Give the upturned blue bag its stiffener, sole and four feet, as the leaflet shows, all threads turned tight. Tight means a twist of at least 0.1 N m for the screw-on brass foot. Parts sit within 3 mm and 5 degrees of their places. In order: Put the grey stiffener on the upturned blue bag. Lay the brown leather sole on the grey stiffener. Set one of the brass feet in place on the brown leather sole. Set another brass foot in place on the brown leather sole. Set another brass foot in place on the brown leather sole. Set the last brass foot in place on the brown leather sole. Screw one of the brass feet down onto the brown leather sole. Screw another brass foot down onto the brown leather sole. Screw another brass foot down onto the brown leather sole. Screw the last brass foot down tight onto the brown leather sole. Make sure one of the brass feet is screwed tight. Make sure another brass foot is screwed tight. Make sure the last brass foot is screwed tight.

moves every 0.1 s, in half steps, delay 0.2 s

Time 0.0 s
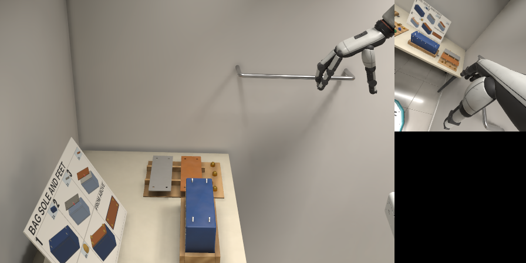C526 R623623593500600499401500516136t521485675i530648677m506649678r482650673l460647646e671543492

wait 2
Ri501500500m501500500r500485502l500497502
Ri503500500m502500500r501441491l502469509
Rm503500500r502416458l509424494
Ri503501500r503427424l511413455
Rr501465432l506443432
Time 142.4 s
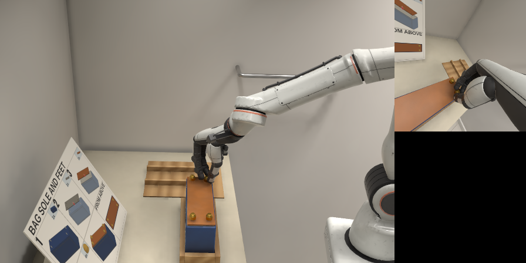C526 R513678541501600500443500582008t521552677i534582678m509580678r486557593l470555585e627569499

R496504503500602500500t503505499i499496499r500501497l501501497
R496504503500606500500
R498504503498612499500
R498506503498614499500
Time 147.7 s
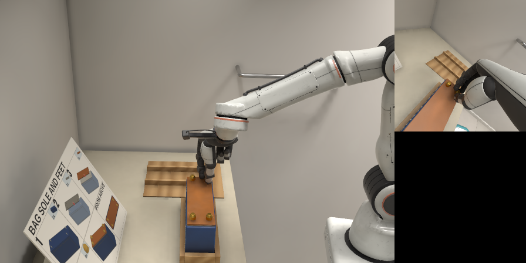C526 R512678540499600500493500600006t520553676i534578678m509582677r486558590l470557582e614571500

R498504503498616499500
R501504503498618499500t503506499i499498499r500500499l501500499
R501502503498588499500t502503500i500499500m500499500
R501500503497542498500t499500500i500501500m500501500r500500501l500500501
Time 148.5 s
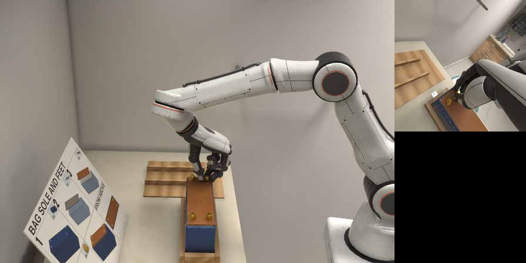C526 R512678541500600500590500543007t519552676i534579678m509582678r486558590l469557581e583583506

R501494498502390501500t500497500m500501500
R503494499503394502500
R504496500501400503500t502504500i500496500m500497500r500499504l501499503
R504496500501402503500t502506500m500496500
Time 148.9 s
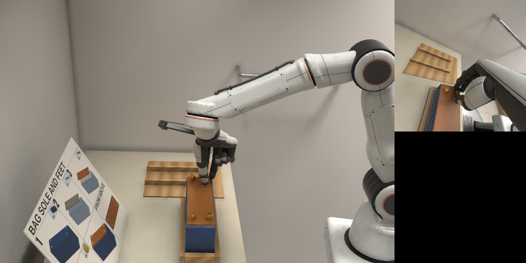C526 R512678541501600499533500594013t520549676i534582678m509586677r486558590l469557581e604573500

R505496503501406503500i500495500m500496500
R503498502501438503500t500504500i499500500m500499500
R503502504t500506498i498496498m500498499r500500499
R501504503501528503500i498495498r500501497l500500498
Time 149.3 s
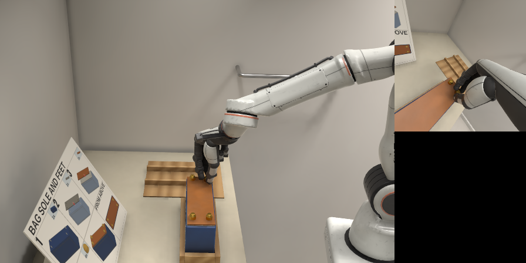C526 R513678540502600500458501591008t522552677i534580678m509583678r486557593l470556584e625569499

R499504502499570502500t500506498i499493498m500497499l500500497
R497504501499594502500i499494499r500501497
R497504501500602500500r500500498
R499504502500604500500
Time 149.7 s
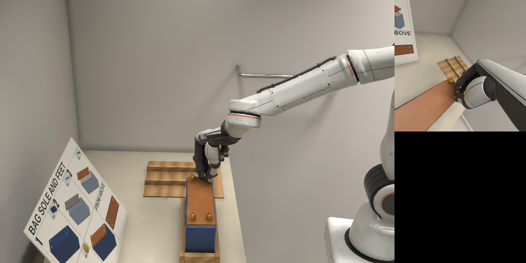C526 R513678540500600500462500593006t520553676i534579678m509582678r486557591l470556583e623570499

R499504502498610499500
R499504502498614499500
R501506503497620498500t504506499i500499500l501501499
R501506503497614498500
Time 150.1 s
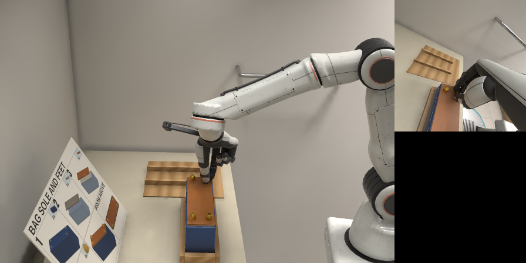C526 R512678541499600500527500596005t519553676i534577678m509582678r486557590l470556581e601574501

R502506501497578496500m499495498r500501499
hold
R504506497498506499500
hold
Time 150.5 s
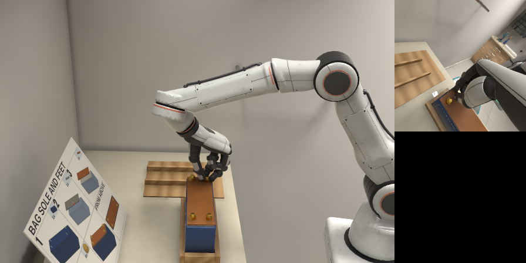C526 R511678541500600501590500543003t520554676i533574677m509583678r486558589l470557580e582584506

Rt502504499m500497499
R503504499t501502500i500501500m500499500
R503502499500498500500t500499500m500501500
R504500497500458500500t500499500m500501500
R504498497500412500500t500498500i500502500m500502500
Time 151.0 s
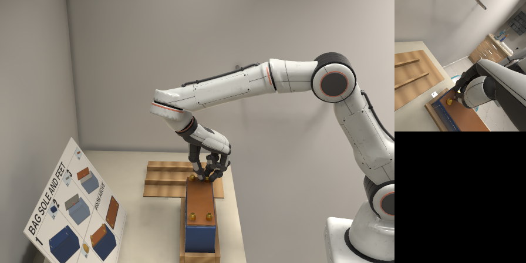C526 R512678541500600500591500541003t521554677i533575678m508582678r486558589l470557580e581584506

R505496498500390500500t500498500i500503500m500503500
R504496497502386501500t500495500i500507500m500506500r500500501
R504496497502390501500t500495499i500510500m500504500r500499502l500499502
R504496497502396501500i500510500m501501500r500500503
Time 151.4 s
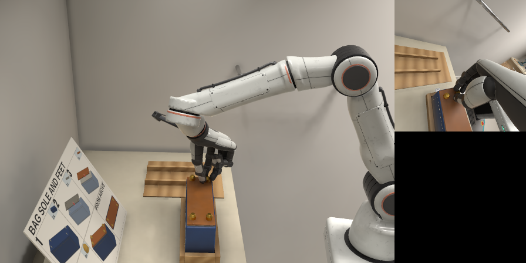C526 R512678541501600499557500582009t521551677i534577677m508584678r486558589l470557580e594577502

R504496500502398501500t500506500i500498501m501496500r500499504l500499504
R503496502501404503500t500505500i500497500
R503496502501414503500i500496500m500495500
R503500502501448503500t500502500i500494500m500495500
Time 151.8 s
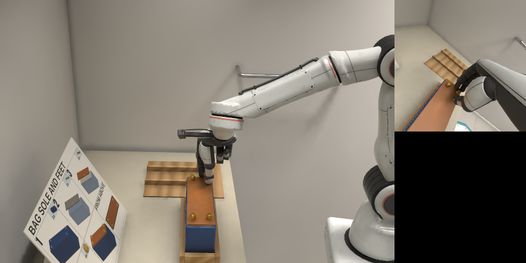C526 R513678540502600500479501598018t521547676i534587678m509587678r486558592l470556583e617570500

R503502504500492504500t500499500i500496500m500495500
R499504502500542504500t500500499i500500499m500500499
R500504500499580502500t501511497i499498498m499496498r499501498l500500498
R497502501500598500500t503521493i498493497m499492496r500500496l501500496
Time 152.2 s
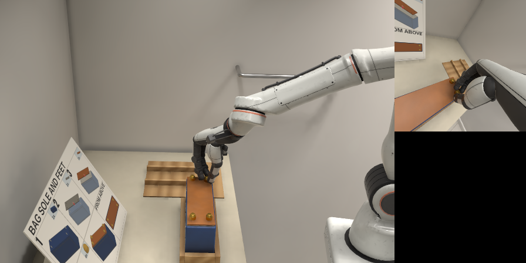C526 R513678541501600500442501581009t521551677i534581679m509582678r486557594l470555585e627569499

R496502503500602500500t504524491i498490496m499489495r500500496l501501496
R496502503500606500500t504517494i498493497m500494497r500500496l501501496
R498504503498612499500t505512497i499496499m500495498r500500496l501501496
R497506505499614497500t506507499i499499500m500496499r500500496l500501497
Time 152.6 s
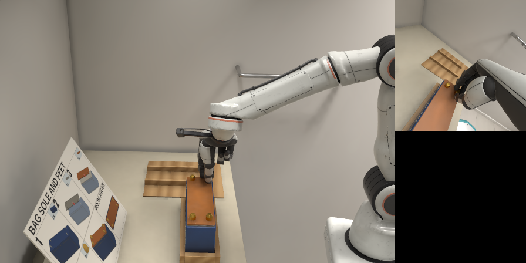C526 R513678540499600500504500600002t519555675i534579677m509580677r486557590l470556581e611571500

R499506506499616497500m500495498r500501497l500501497
R500508504498604499500t505505499m500496498r500501499l500500499
R500506504498562499500t501501499m500500499r500500501l500500501
R501502503497506498500t500500499i500501500m500501500r500499502
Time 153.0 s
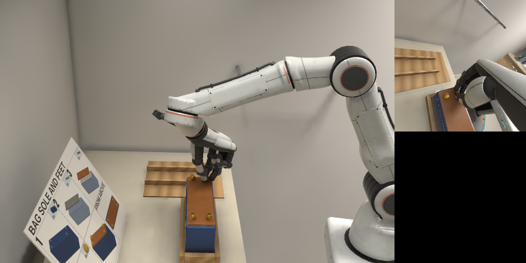C526 R512678541499600501577500563001t517556675i533577676m509580677r486557586l470557577e587580504

R503500502498444499500t501499500i501502500m500501500
R504498500500402500500t501498500i501504500m500502500r500500501
R504496497502388501500t501498500i500504500m500503500
R503498499502388501500i500503500m500503500
